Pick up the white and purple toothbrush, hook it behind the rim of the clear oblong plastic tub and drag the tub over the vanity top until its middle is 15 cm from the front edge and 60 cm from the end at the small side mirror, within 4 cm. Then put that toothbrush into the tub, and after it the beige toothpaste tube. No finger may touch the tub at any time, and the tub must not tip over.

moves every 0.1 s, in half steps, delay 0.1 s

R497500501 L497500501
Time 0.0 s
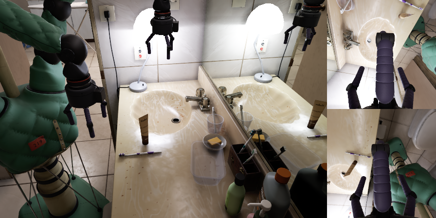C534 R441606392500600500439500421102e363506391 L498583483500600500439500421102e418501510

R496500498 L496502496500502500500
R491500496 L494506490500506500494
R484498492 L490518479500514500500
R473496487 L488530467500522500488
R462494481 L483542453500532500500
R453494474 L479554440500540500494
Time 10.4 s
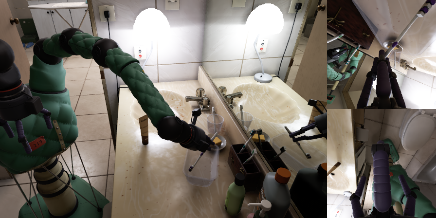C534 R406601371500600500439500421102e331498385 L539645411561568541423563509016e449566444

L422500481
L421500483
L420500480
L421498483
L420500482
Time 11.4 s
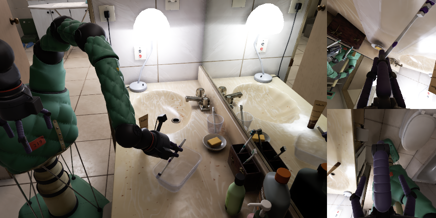C534 R406601371500600500439500421102e331498385 L508645403561568541423563509016e439552440

L422500481
L424500482
L430498483
L437500486
L449500490
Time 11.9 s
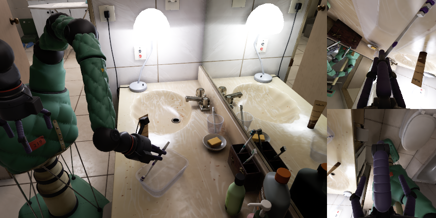C534 R406601371500600500439500421102e331498385 L494645399561568541423563509016e433548437

L460500491
L470500494
L477500497
hold
hold
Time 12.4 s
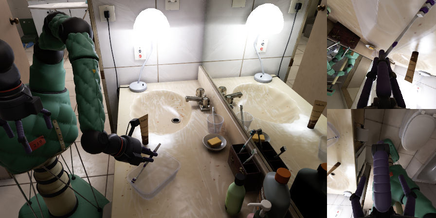C534 R406601371500600500439500421102e331498385 L487645397560568541423563509016e430547435

L497500501
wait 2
L503502504497498501500
L508506506496498504500
L517514511489494512500
L525520517484490519500
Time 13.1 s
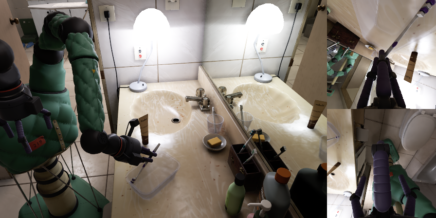C534 R406601371500600500439500421102e331498385 L487645397560569541422562508016e430547435

L532530521478486527500
L537536525473484531500
L536540522470484532500
L529540522471484530500
L520540514476488526500
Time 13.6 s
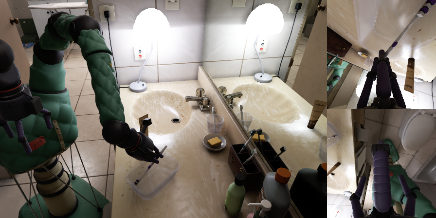C534 R406601371500600500439500421102e331498385 L493651401543583535413548493016e437547442

L509538509480492521500
L502532505486498515500
L498522504490500511510
hold
hold
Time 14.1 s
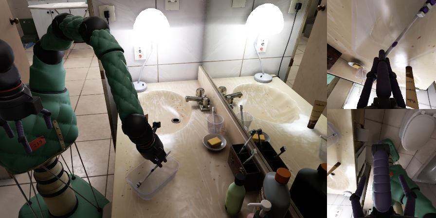C534 R406601371500600500439500421102e331498385 L495658403529592526407534483016e442549446

L499502502
hold
hold
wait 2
L496490500
L495478497
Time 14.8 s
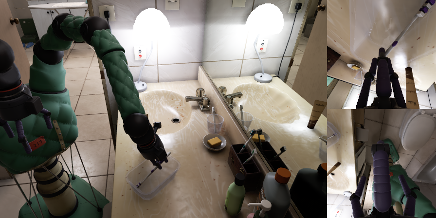C534 R406601371500600500439500421102e331498385 L495659403528593525407533483026e443549447

L493456496500498500500
L490440497499496502503
L488436510496492507500
L489442526493486514506
L491456545491476522500
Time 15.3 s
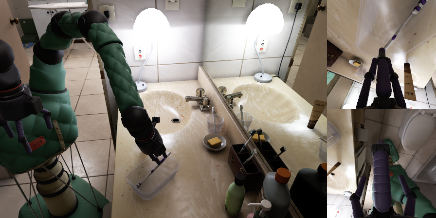C534 R406601371500600500439500421102e331498385 L494651403527593524407532481026e441543448

L494468560488470528503
L494476569487466531500
L494480573487464531504
L496480574486462533500
L494480573487462534503
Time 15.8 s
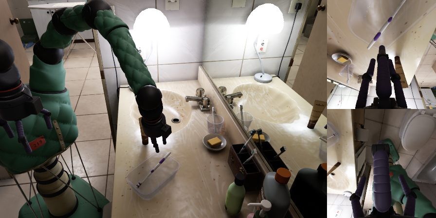C534 R406601371500600500439500421102e331498385 L493644413506598520409514462039e444537459

L496480574487462534500
L494480573487464534504
L494480573486464533500
L495480572486464533503
L495480572486464533500
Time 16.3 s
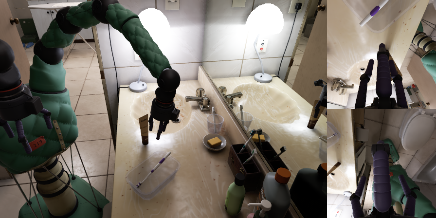C534 R406601371500600500439500421102e331498385 L492640428480598509421489440047e448535472

L497480572486464533504
L497480572486462533500
L497478572486462533503
L497478572486462533500
L498478571486464533504
